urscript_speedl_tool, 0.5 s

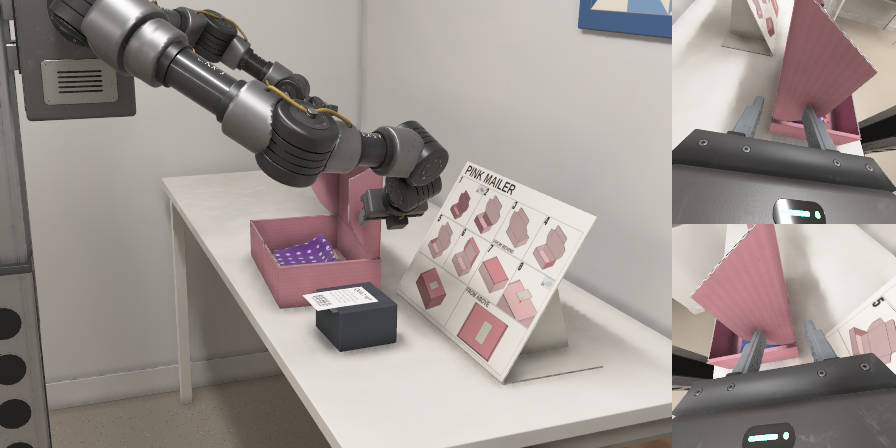R 87 456 1549, -22 53 82, 97 0 26, 55. L -8 456 1902, 23 52 -82, -96 0 -27, 55. Base. Camera 1412, 0 29 96, 100 -1 0

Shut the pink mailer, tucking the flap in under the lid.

speedl(in_tool([0.013, -0.005, 0.020, 0.00, 0.00, 0.00]), a=5) # right
rq_move(128) # right
speedl(in_tool([0.013, 0.005, 0.021, 0.00, 0.00, 0.00]), a=5) # left
rq_move(129) # left
set_base([0.000, 0.000, 0.000])
